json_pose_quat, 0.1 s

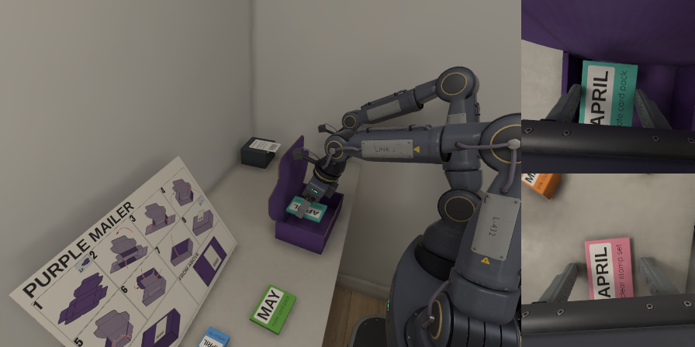R 505 -349 17, 33 9 -94, 27 -96 1, 84. L 458 7 99, 34 0 -94, 2 -100 1, 72. Base. Camera 261 641 628, 40 -74 -54, -88 -48 0
{"right": {"position": [0.505, -0.349, 0.017], "rotation": [0.020, -0.976, -0.134, -0.172], "gripper": 0.084}, "left": {"position": [0.458, 0.007, 0.099], "rotation": [0.002, 0.985, 0.010, 0.174], "gripper": 0.072}, "base": [0.000, 0.000, 0.000]}

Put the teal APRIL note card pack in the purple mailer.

{"left": {"position": [0.459, 0.007, 0.092], "rotation": [0.001, 0.985, 0.010, 0.173], "gripper": 0.068}}
